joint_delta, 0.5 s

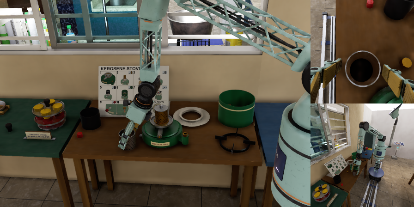R joints 26 63 111 -16 -18 4, 788 -336 50, 39 -10 -91, -24 -97 0, 119. Torso joints 271. Base. Camera 439 1021 1041, 13 -86 -50, -99 -12 -5

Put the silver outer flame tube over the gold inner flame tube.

R500500500500500500460 B500500500
